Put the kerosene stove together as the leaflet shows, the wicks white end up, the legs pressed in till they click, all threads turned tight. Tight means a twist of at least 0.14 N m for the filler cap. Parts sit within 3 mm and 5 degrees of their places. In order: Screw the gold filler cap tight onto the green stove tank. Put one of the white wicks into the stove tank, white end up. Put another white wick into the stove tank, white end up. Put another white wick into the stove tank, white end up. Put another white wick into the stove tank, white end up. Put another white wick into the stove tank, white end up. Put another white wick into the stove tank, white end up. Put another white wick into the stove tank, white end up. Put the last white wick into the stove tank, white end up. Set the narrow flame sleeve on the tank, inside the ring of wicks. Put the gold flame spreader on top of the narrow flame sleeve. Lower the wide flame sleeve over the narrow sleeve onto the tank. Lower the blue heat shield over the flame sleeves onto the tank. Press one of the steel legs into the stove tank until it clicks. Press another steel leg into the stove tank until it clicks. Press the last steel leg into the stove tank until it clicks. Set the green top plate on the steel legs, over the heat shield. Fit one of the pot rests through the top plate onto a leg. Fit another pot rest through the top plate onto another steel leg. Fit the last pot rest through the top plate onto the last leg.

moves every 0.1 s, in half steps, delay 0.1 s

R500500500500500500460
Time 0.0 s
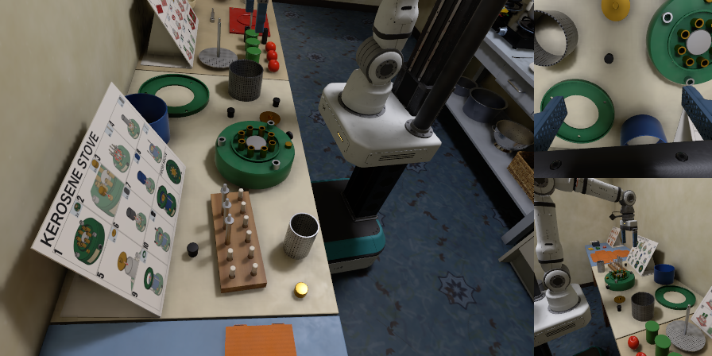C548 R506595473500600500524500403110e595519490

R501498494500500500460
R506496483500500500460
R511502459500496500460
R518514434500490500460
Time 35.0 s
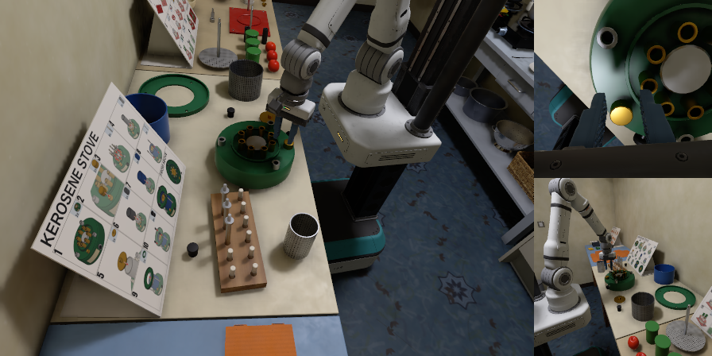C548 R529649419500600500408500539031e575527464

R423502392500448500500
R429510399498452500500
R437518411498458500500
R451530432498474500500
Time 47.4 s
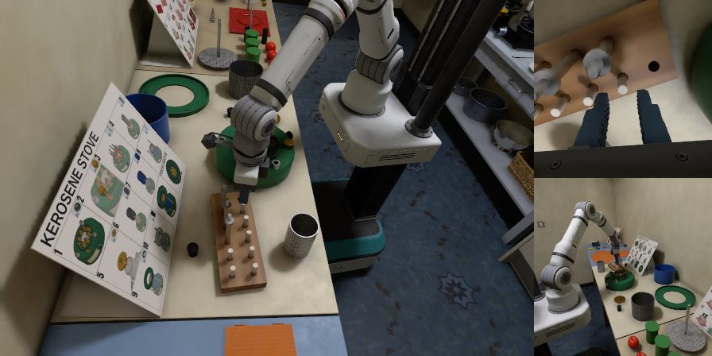C548 R509659378501600500508500600026e558548438

R502548498
R502540500
R500528500
R500514502
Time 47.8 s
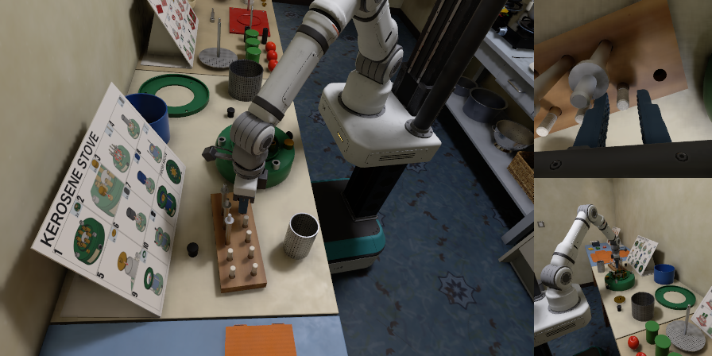C548 R510668378501600500508500600026e555553434

hold
hold
R500498500500500500474
hold
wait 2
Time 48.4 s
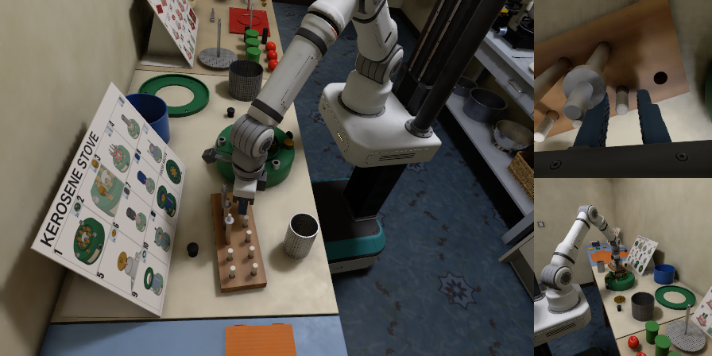C548 R509669378501600500508500600025e555553434

hold
hold
hold
hold
R500486500
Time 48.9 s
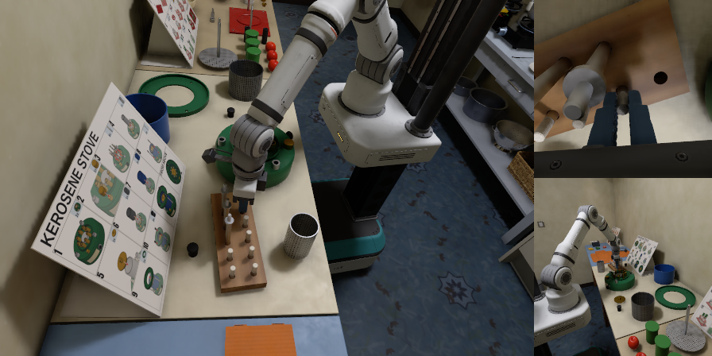C548 R509669378501600500508500600010e555553434

R500474500
R500464500
R501462504
R502450519
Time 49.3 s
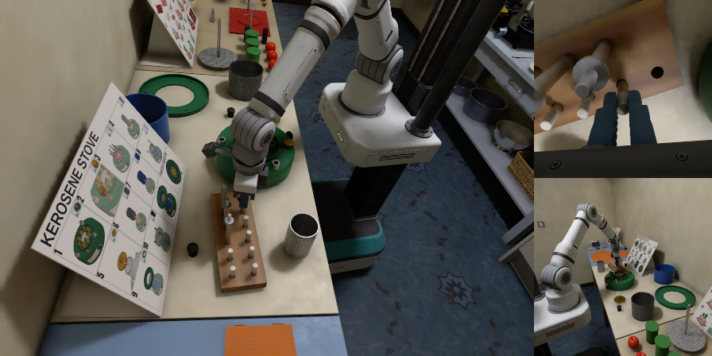C548 R509663378501600500508500600010e556551435

R506440540
R511436574
R515440603
R519448625
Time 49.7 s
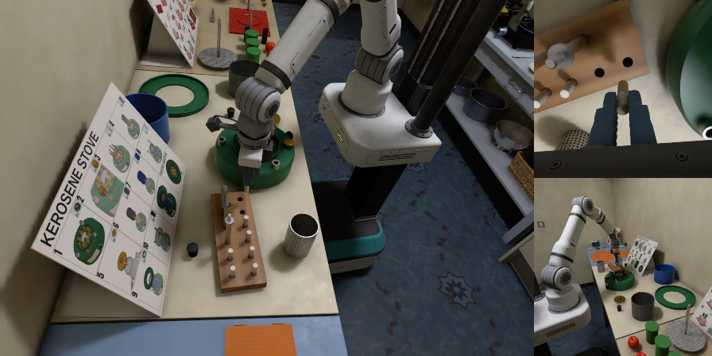C548 R511652389501600500508500600010e561542444

R519454631
R519458631
R519458631502498500500
R520466627
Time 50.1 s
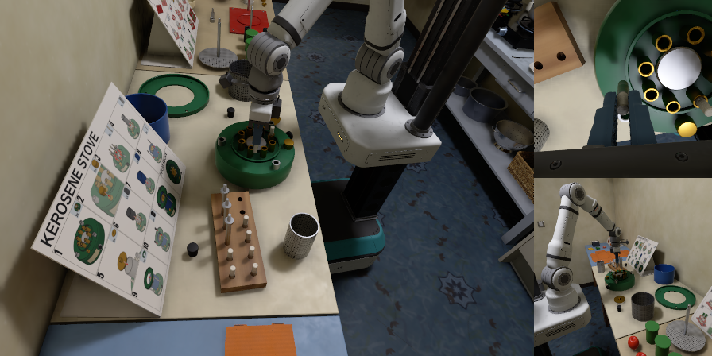C548 R515641419501600499507501600010e572527467

R518476618
R514496597
R509514571
R505524542
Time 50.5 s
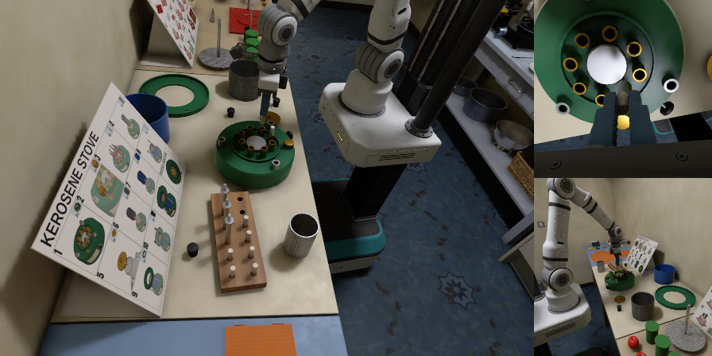C548 R518640439500600499507501600010e579523477

R502524519
hold
hold
hold
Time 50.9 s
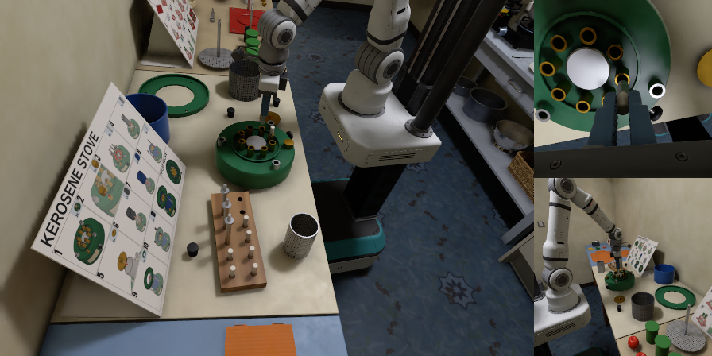C548 R519643441500600500507500600010e578523477

R502508498
R502518498
R500520498
R500518500
R500516500
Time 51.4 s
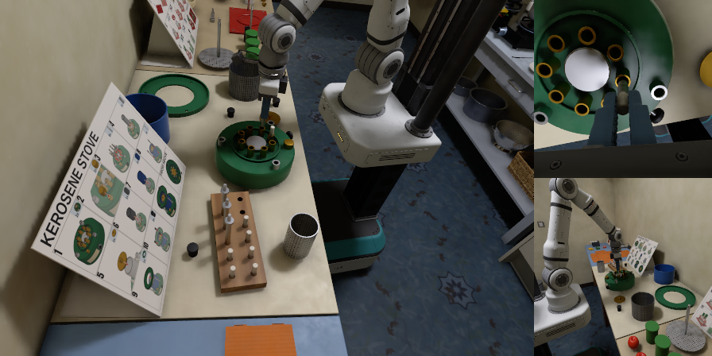C548 R519646441501600500507500600010e577524476

R500518500
R500524500
R500530500
R500528500
